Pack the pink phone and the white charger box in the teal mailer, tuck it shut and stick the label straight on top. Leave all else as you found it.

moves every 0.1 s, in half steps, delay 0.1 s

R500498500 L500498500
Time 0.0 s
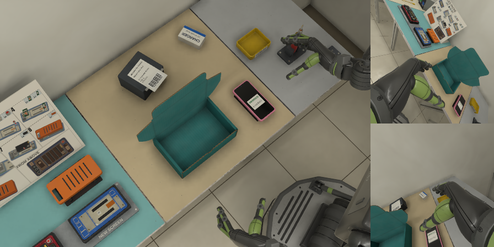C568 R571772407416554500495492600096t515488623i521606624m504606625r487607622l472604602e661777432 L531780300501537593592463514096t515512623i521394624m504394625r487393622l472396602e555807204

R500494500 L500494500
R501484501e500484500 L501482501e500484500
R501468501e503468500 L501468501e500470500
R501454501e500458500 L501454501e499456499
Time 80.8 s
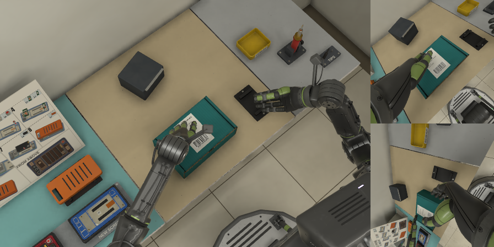C568 R551792384402519494514589543070t515504624i521589626m504589625r487589622l473591608e633820353 L500804346541589480533465412028t556396574i527357597m502350605r480357599l460378585e456765264

L449454410
L452462419m502499499
L460468433r501500500
L477480461
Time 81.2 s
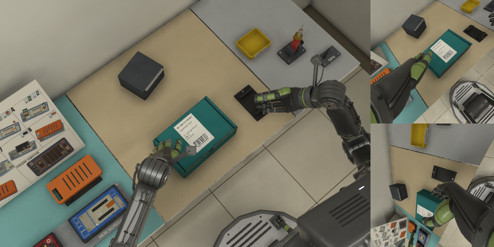C568 R551791384402518495514589543070t515504624i521589626m504589625r487589622l473591608e633820353 L489794328542589480533465412030t556396574i527357597m504347602r482355597l460378585e452762245

L494492487
hold
hold
hold
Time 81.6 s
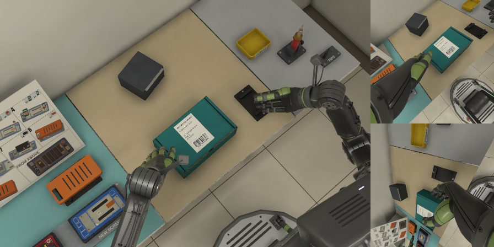C568 R551791384402518495514589543070t515504624i521589626m504589625r487589622l473591608e633820353 L486792323542589480533464413030t556396574i527357597m504347602r482355598l460378585e452761240

hold
R502498497
R503498495
hold
R501498498
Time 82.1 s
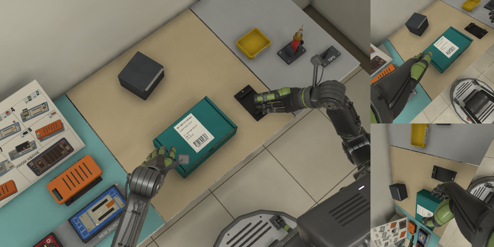C568 R551791383402519495514589543070t515504624i521589626m504589625r487589622l473591608e633820353 L486792323542588479533464413030t556396574i527357597m504347602r482355598l460378585e452761240

hold
hold
hold
hold
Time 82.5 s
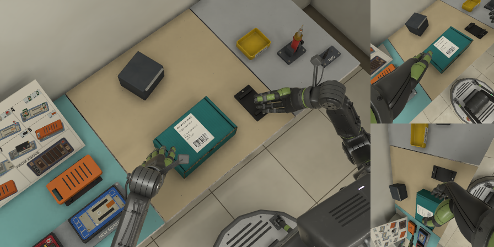C568 R551791383402519495514589543070t515504624i521589626m504589625r487589622l473591608e633820353 L486792323542588479533464413030t556396574i527357597m504347602r482355598l460378585e452761240

hold
hold
hold
hold
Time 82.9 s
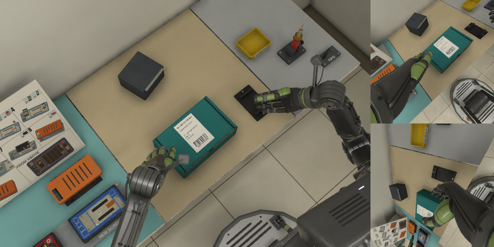C568 R551791383402518495514589543070t515504624i521589626m504589625r487589622l473591608e633820353 L486792323542588479533464413030t556396574i527357597m504347602r482355598l460378585e452761240

done
